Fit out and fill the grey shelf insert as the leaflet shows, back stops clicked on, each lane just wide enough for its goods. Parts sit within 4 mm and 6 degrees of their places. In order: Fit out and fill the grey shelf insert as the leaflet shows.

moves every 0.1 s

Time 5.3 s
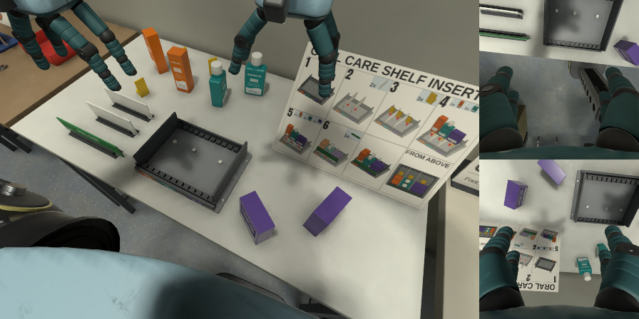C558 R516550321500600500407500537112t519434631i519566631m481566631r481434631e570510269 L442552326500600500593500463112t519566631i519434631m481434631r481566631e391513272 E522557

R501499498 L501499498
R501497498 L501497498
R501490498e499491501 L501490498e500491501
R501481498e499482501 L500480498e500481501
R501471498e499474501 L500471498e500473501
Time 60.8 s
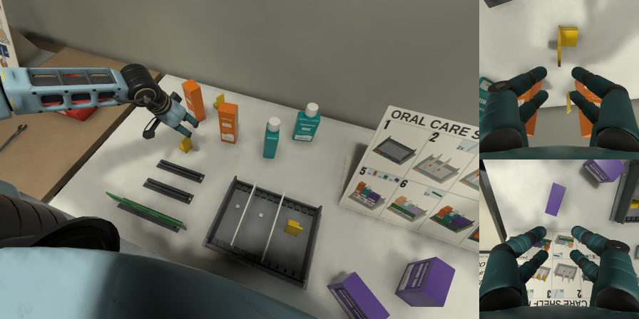C557 R604582269500600500407500537030t519477631i519523631m481523631r481477631e623547197 L459631365522593530419500559030t518523631i519477631m481477631r481523631e394550302 E522557

L500511499
L500517499501499500500t500495500
L500520499t500495500i500505500m500506500r500495500
L499519499t500495500i500504500m500506500r500495500
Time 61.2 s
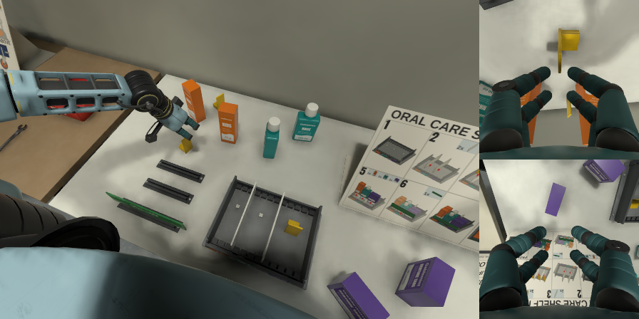C557 R604582269500600500407500537030t519477631i519523631m481523631r481477631e623547197 L460635365522593530419500559020t518518631i519482631m481482631r481519631e395551304 E522557

L499516498500500500500t500495500i500505500m500506500
Lt500495500i500505500m500506500r500495500
Lt500495500i500504500m500506500r500495500
L500501499t500495500i500505500m500506500r500495500
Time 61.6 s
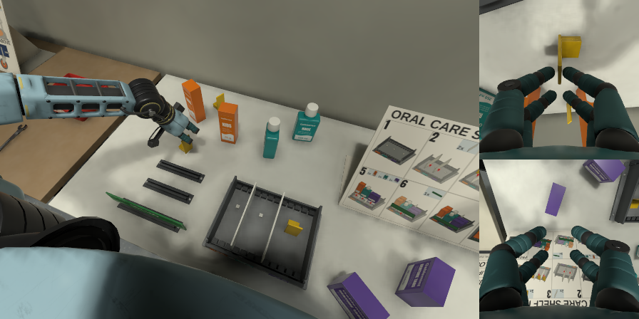C557 R604582269500600500407500537030t519477631i519523631m481523631r481477631e623547197 L459640365522593530419500559007t518511631i519487631m481490631r481512631e396552305 E522557

Lt500495500i500505500m500506500r500495500
Lt500495500r500495500
Lt500501500i500499500r500495500
Lt500498499i500502499m500502499r500499499
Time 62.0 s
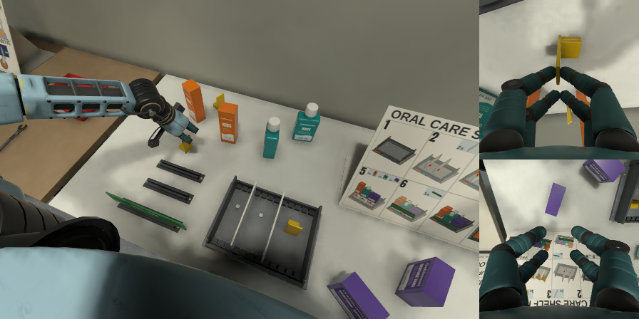C557 R604582269500600500407500537030t519477631i519523631m481523631r481477631e623547197 L459640365522593530419500559002t518507632i519490632m481494632r481508631e396552305 E522557

Lt500488494i500519491m500519490r500483491
Lt500477486i500534478m500533476r500469478
Lt500472480i500541466m500540464r500461467
Li500540467m500539465
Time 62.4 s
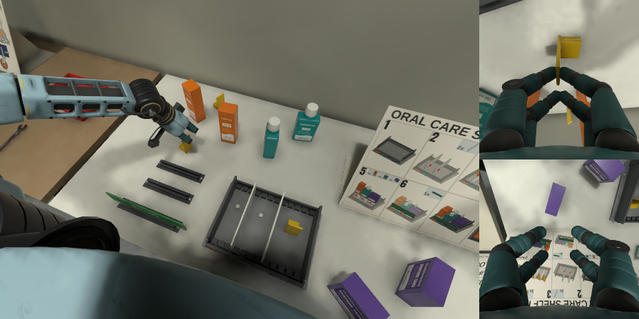C557 R604582269500600500407500537030t519477631i519523631m481523631r481477631e623547197 L460640365522593530419500559000t518505630i519492631m481497631r481506630e396552305 E522557

Lt500474482r500462468
Lm500538466
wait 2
L500492499
L501482497500501500500
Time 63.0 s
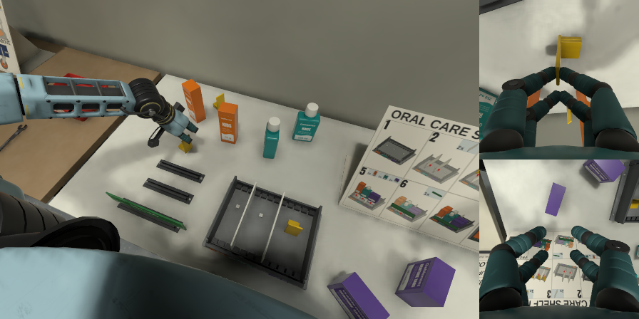C557 R604582269500600500407500537030t519477631i519523631m481523631r481477631e623547197 L459639365522593530419500559000t518505630i519492631m481497630r481506630e396552305 E522557

L506469491500504500500
L513459483500509500500
L523458472500516499500
L532461462499522499500
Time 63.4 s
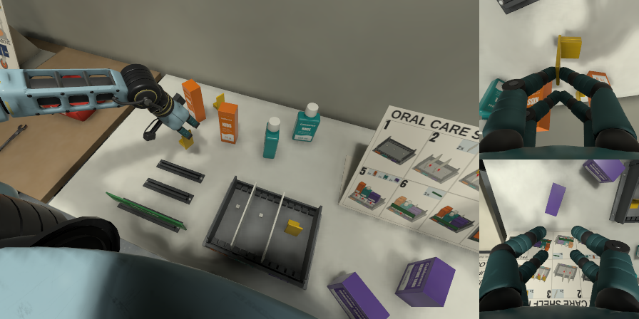C557 R604582269500600500407500537030t519477631i519523631m481523631r481477631e623547197 L464627359525593528426500567000t518505630i519492631m481497630r481506630e393551301 E522557

L539466455499526499500
L542469452499528500500
L543473450499529500500e507492507
L544475449499530500500e510489512
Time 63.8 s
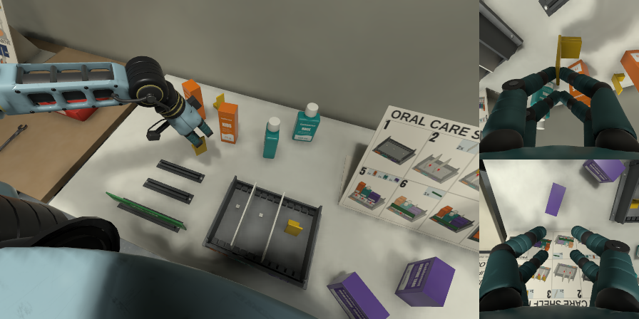C557 R604582269500600500407500537030t519477631i519523631m481523631r481477631e623547197 L477617344532593519449500586000t518505630i519492631m481497630r481506630e392549301 E522557

L545480447499531499500
L546483446498531499500
L546489446498531499500
L546493446498531500500
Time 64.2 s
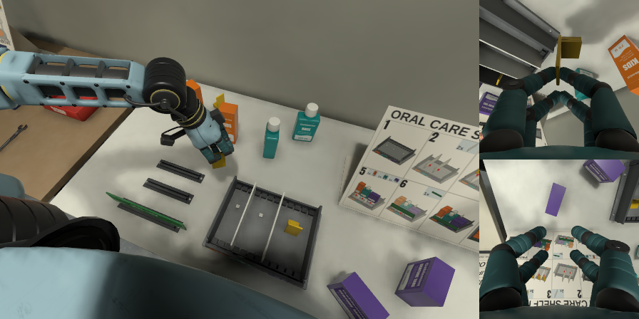C557 R604582269500600500407500537030t519477631i519523631m481523631r481477631e623547197 L490612330536593508476502597000t518505630i519492631m481497630r481506630e398546307 E522557

L547498445499532500500e540488533
L547502445499532500500e546489534
L547506445499531499500e553491533
L545510447498530499500
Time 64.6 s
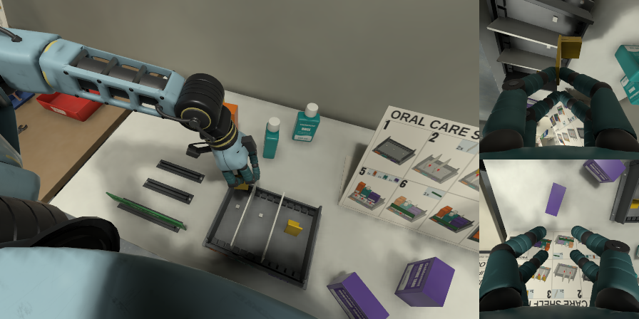C557 R604582269500600500407500537030t519477631i519523631m481523631r481477631e623547197 L507613310536593493514502599000t518505630i519492631m481497630r481506630e411543317 E522557

L540518453498527499500
L532528461499522500500
L520537474499514499500t500475483i500540466
L510541485
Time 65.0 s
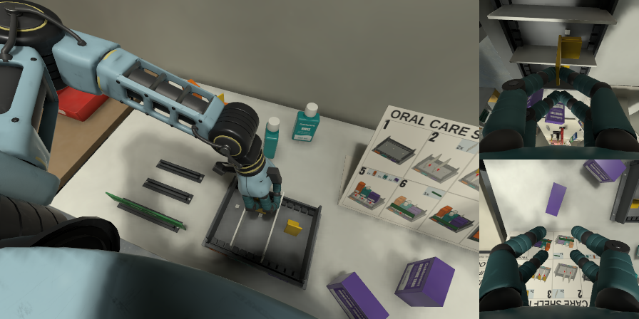C557 R604582269500600500407500537030t519477631i519523631m481523631r481477631e622547197 L517622299533593484536504593000t518505630i519492631m481497630r481506630e427545325 E522557

R498499499 L503536493500503499500
L499528497
L499517498
L499508499
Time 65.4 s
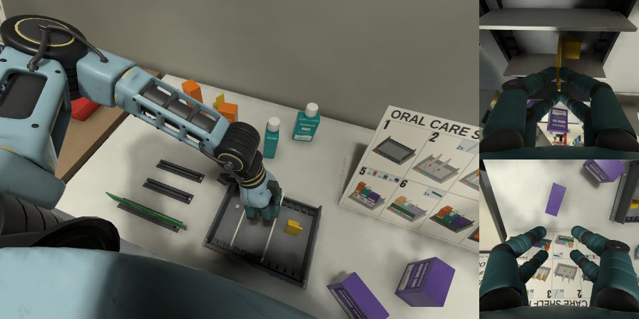C557 R604582269500600500407500537030t519477631i519523631m481523631r481477631e623547197 L517631298533593483538504593000t518505630i519492631m481497630r481506630e431550326 E522557

hold
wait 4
L498500500
hold
hold
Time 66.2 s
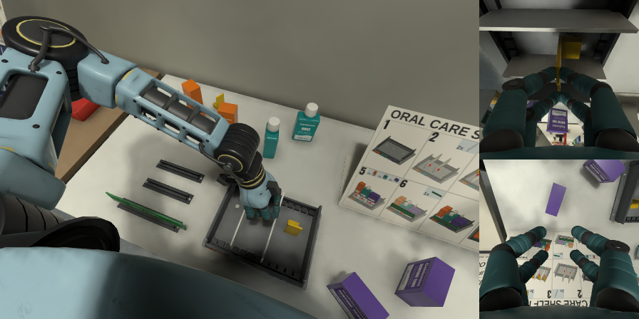C557 R604582269500600500407500537030t519477631i519523631m481523631r481477631e623547197 L517631298533593483538504593000t518505630i519492631m481497630r481506630e431550326 E522557

hold
L499503500499501500500
L498507500e503500501
L498511500498502500500
L498511500
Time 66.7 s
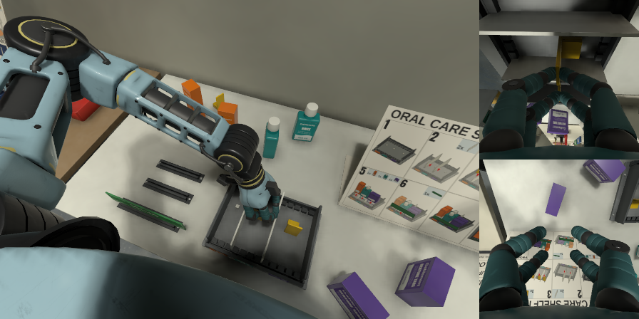C557 R604582269500600500407500537030t519477631i519523631m481523631r481477631e623547197 L517633298533593482539505592000t518505630i519492631m481497630r481506630e431550326 E522557

L499511500
L499511500
L499510499
L499510499
